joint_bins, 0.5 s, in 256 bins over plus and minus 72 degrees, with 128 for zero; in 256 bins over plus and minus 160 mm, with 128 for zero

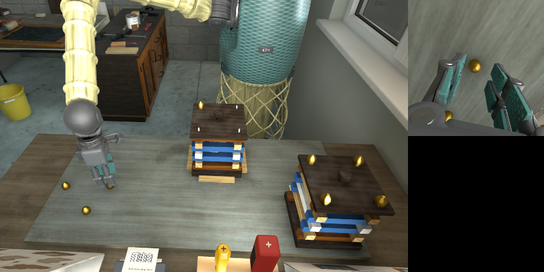R joints 124 48 27 86 -61 -58 -91, 793 -507 896, 0 1 -100, 95 31 0, 42. Torso joints 644. Base. Camera 1261 -150 1514, -74 -8 -67, -11 99 0

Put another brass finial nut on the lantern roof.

126 128 128 127 128 130 127 95 128 128 128 128
